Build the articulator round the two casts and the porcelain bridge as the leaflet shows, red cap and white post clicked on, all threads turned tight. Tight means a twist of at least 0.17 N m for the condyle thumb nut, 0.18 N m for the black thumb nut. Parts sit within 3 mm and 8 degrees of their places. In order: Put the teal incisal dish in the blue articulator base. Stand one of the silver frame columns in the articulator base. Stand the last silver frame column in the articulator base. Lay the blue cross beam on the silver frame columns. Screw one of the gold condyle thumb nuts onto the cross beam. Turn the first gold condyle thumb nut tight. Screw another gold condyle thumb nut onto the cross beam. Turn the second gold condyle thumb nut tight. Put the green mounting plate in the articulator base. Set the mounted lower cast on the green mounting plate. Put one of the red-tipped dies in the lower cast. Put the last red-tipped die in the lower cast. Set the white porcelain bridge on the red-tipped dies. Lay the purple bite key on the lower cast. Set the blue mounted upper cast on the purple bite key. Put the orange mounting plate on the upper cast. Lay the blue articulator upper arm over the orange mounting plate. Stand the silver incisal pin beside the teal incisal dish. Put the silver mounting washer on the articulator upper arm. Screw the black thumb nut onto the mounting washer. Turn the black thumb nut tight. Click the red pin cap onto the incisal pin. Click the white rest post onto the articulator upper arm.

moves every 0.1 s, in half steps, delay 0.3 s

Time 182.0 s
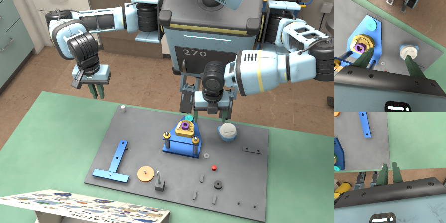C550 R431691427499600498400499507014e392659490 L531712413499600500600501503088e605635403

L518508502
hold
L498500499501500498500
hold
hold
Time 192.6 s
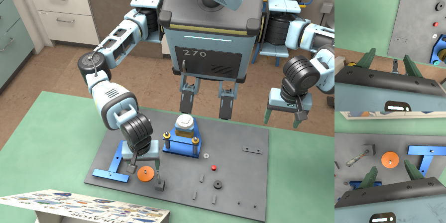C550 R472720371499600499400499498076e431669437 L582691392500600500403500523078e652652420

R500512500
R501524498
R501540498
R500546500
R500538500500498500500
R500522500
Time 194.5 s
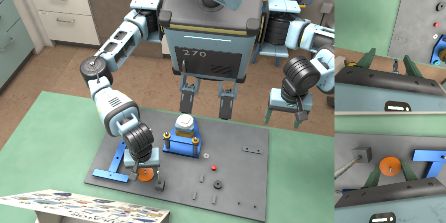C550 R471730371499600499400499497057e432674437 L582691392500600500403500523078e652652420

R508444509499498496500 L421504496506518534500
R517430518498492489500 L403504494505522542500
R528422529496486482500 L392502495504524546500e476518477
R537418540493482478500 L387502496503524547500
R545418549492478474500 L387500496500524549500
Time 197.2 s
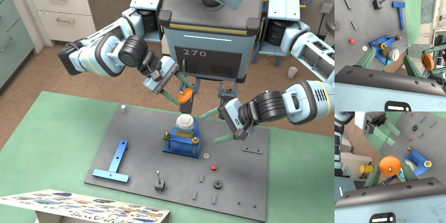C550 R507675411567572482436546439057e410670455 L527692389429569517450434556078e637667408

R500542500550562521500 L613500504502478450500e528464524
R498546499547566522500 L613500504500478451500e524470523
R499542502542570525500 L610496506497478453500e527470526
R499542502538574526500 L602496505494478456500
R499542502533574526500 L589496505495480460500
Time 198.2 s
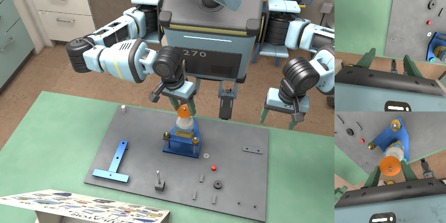C550 R507696411521598494425520563057e425656442 L579691392496600501403495525078e652651420

R498514499504532512500
R500506500503516505500
hold
hold
hold
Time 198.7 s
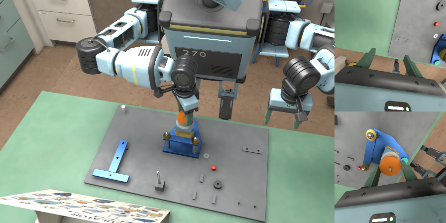C550 R507704411500600499465501594057e434653437 L582691392500600501403500524078e652651420

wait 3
R500504500
R500508500499500502500
R500510500
R500506500
R500504500
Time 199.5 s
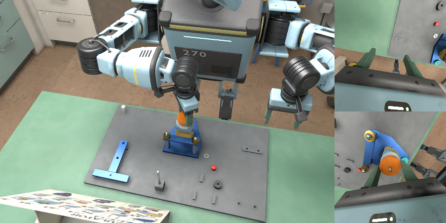C550 R507705411499600499468500595057e434653436 L582691392500600501403500524078e652651420

R500506500
hold
R500504500
hold
R500502500
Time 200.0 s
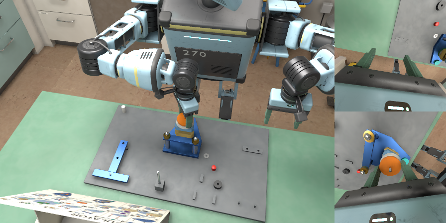C550 R507706411498600499467500595057e435654436 L582691392500600501403500524078e652651420

R500502500
R500504500
hold
R500500500
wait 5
R500500500500500500510
R500500500500500500509
hold
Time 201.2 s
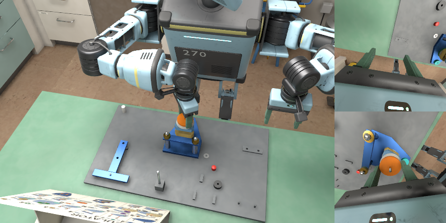C550 R507707411498600499467500595057e435654436 L582691392500600501403500524078e652651420

R500496500
R500488500
R500474500
R500460500
R493458496500496500500
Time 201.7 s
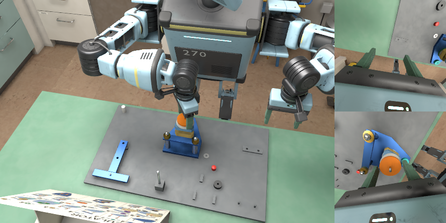C550 R507707411498600499467500595066e435654436 L582691392500600501403500524078e652651420

R480468489500492500480
R457484477500482500500
R432500464500470500500
R415516457500462500500
R407522451500458500500
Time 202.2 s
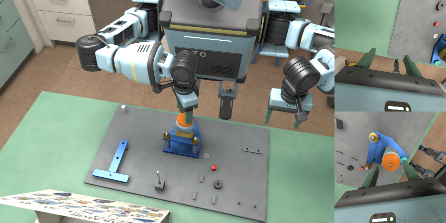C550 R505698410498600499465500594064e434650437 L582691392500600501403500524078e652651420

R403528450500458500500
R407534451498458499500
R407540451498458499500
R409544452499458502500
R409546452499458502500
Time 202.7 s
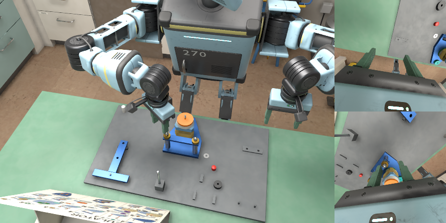C550 R483701398499600499436500577046e422656444 L582691392500600501403500524078e652651420

R410546453500460500500
R412544453498460499500
R419542458498462499500
R438532466497470501500
R457522477499480502500
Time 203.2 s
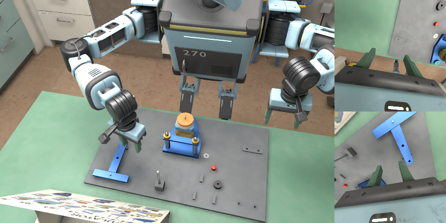C550 R458713385499600499412500547046e415663449 L582691392500600501403500524078e652651420

R477512486499490502500
hold
hold
hold
hold
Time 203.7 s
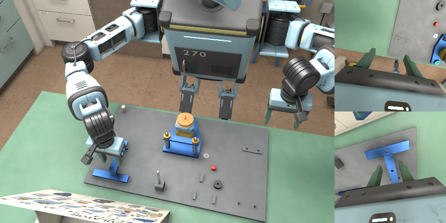C550 R443720377499600499403500525046e415667450 L582691392500600501403500524078e652651420

R501508498500498500500
R503518499e503500497
R504530499
R503532499501500498500
R502528501
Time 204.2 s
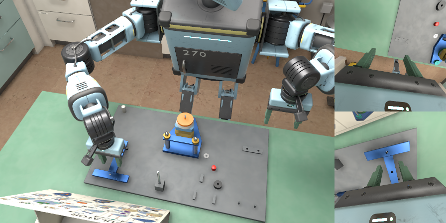C550 R443722377499600499403499524046e415667450 L582691392500600501403500524078e652651420

R501514498
hold
hold
R502500501500500500476
hold
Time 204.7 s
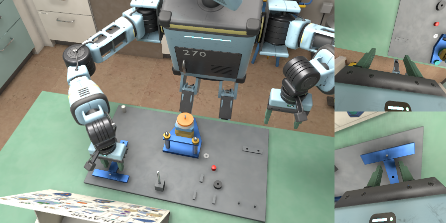C550 R444728377500600499403500524046e416669449 L582691392500600501403500524078e652651420

hold
hold
hold
hold
R499494502500500500493
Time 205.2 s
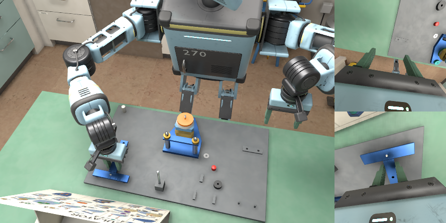C550 R444728377500600499403500524028e416670449 L582691392500600501403500524078e652651420

R501486503500500500504
R509472503
R523460508
R543442517
R562432523
R573426529
R578424531
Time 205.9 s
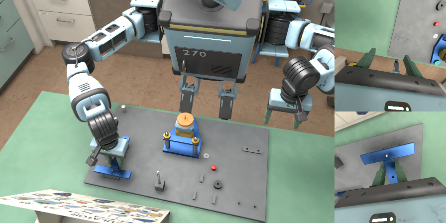C550 R447721378500600499403500524028e415667449 L582691392500600501403500524078e652651420

R582430532
R588440534
R595454538
R600466540e536472476
R600480540
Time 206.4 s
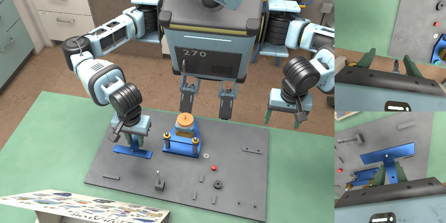C550 R468702387499600499403500524028e418659447 L582691392500600501403500524078e652651420

R600488540
R595496538
R582504532
R558508522
R532508513
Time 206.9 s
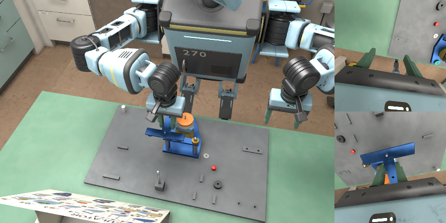C550 R494696398499600499403499524028e429653440 L582691392500600501403500524078e652651420

R513504506
hold
hold
hold
hold
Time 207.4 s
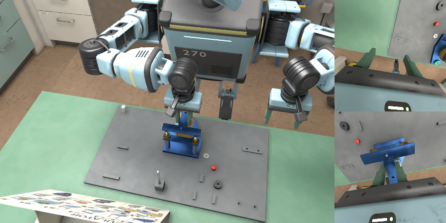C550 R505698402499600499403500524028e436653435 L582691392500600501403500524078e652651420

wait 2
R500502500
R497506501
R497508501
R497506501
R499506502
R500506500
R500506500
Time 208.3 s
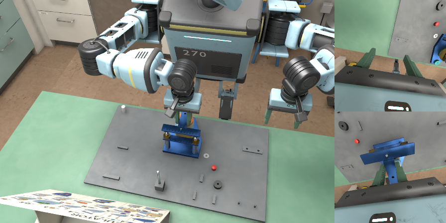C550 R505699402499600499403500524028e436653436 L582691392500600501403500524078e652651420

R500504500
R500504500
R500506500
R502508501
R500508500
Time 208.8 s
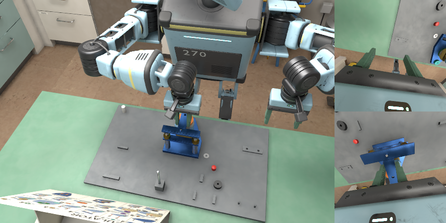C550 R505701402499600499403500524028e436654436 L582691392500600501403500524078e652651420

R500506500
R500508500
R500510500
R500510500
R500508500
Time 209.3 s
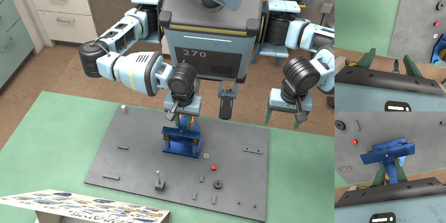C550 R505703402499600499403500524028e435655435 L582691392500600501403500524078e652651420

hold
hold
R500502500
hold
hold
R500500500
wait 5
R500500500500500500510
hold
hold
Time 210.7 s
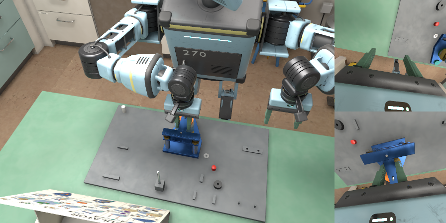C550 R505705402499600499403500524028e435657435 L582691392500600501403500524078e652651420

hold
R500496500
R500488500
R497478495
R494472487
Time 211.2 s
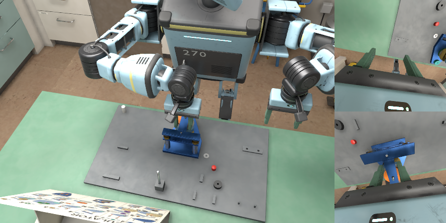C550 R505705402499600499403500524038e435657435 L582691392500600501403500524078e652651420

R487470470500500500487
R476474447
R464484426
R456496411
R454504406
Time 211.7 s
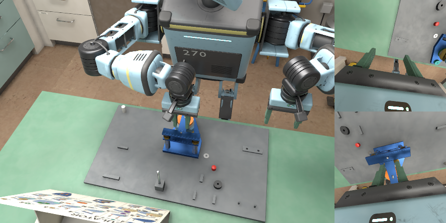C550 R503698398499600499403500524024e436654435 L582691392500600501403500524078e652651420

R452508404
R456510407497500501500
R458512412
R464510426
R475506449
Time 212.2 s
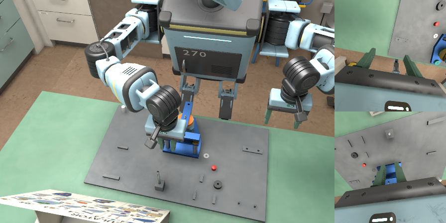C550 R491697374500600500403500524025e441654433 L582691392500600501403500524078e652651420

R485504470
hold
hold
hold
hold
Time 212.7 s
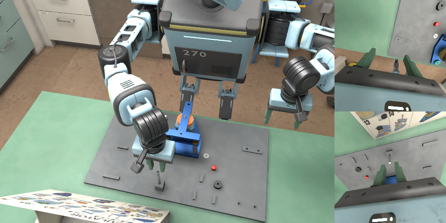C550 R484699359499600499403500524025e452655429 L582691392500600501403500524078e652651420

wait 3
R501510498
R503520499500502500500
R503532499
R500536500
R500530500
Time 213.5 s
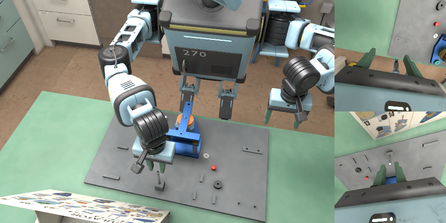C550 R484700359499600499403500524025e452656429 L582691392500600501403500524078e652651420

R500516500
hold
hold
R500500500500500500475
hold
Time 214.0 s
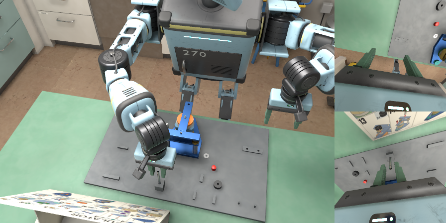C550 R484707359499600499403500525025e451660429 L582691392500600501403500524078e652651420

hold
hold
hold
hold
R500494500
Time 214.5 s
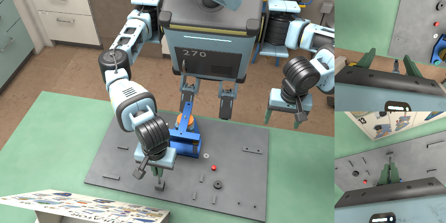C550 R484707359499600499403500525005e451660429 L582691392500600501403500524078e652651420

R500484500
R502464501
R502450501
R504446508
R508452520
R514450539
R523448556
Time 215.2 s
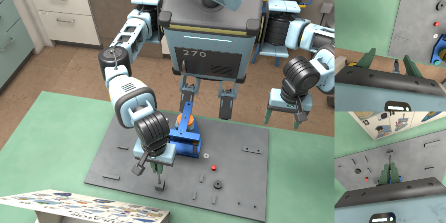C550 R484700359499600499403500525005e452656429 L582691392500600501403500524078e652651420

R529446571
R532448579
R535448584e467468523
R536450586e471448528
R535456590e477452524
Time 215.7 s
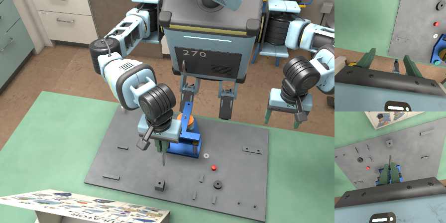C550 R489687371499600498403500525005e445649432 L582691392500600501403500524078e652651420

R537466591503500499500e480468523
R539478591
R540486594
R541496596
R539504596
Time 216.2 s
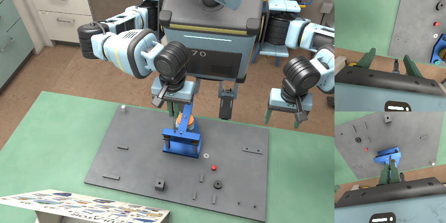C550 R499675394499600498403500524005e438639439 L582691392500600501403500524078e652651420

R534512586
R529518571
R519520549
R513514525
R507508511
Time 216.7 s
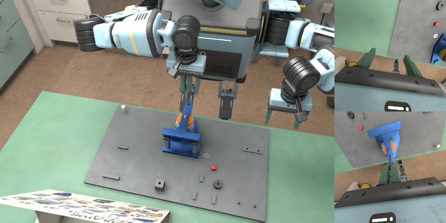C550 R509675419499600498403499525005e436635441 L582691392500600501403500524078e652651420

hold
hold
hold
hold
hold
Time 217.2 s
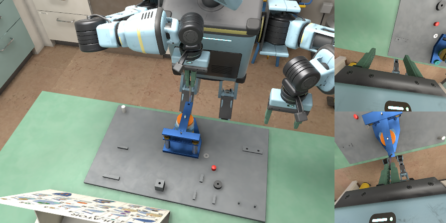C550 R512678426499600499403500525005e437635440 L582691392500600501403500524078e652651420

hold
R497502501
R495504503
R493508502498500499500
R493508502
R497508501
R500506500
R500506500
R500506500
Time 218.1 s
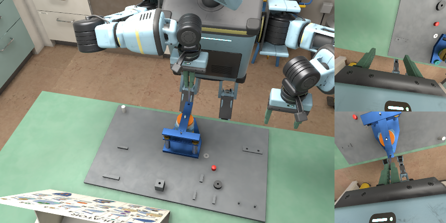C550 R510680426500600498403500525005e435636441 L582691392500600501403500524078e652651420

R500506500
R500508500
R500510500
R500510500
R500508500
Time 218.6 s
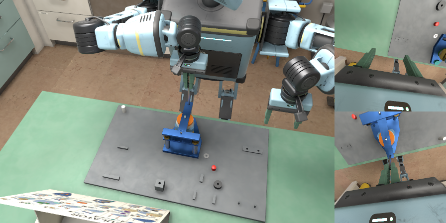C550 R510681426500600498403500525005e435637441 L582691392500600501403500524078e652651420

R500506500
hold
hold
R500508500
R500518500
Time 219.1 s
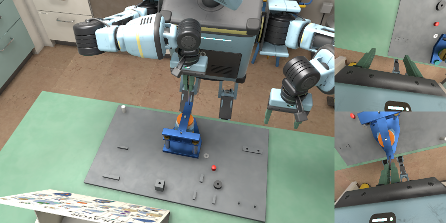C550 R510684426499600498403500524005e435638440 L582691392500600501403500524078e652651420

R500530500
R500538500e499512496
R498542499
R498540499
R500542500
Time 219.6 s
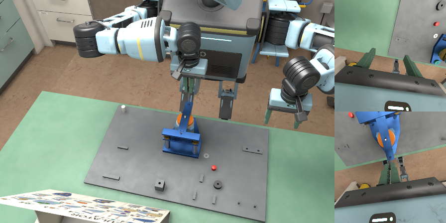C550 R511687426500600498403500524005e435640440 L582691392500600501403500524078e652651420

R500542500
R500534500
R500526500
R500518500
R500510500
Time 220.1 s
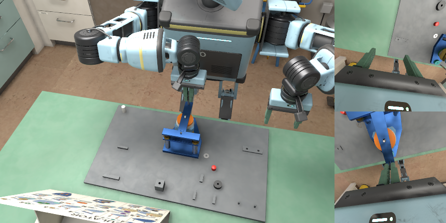C550 R510699426499600498403500525005e434646438 L582691392500600501403500524078e652651420

hold
R500502500
hold
hold
R500502500500500500511
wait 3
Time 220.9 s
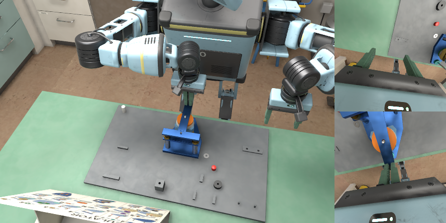C550 R510703426500600498403500524005e434648438 L582691392500600501403500524078e652651420

R500496500 L494504500500494500500
R500492500 L482512498500484500500
R501484498 L463526496500466500460
R498476499 L443540493500446500460
R489472501500498500500 L425550491500430500460
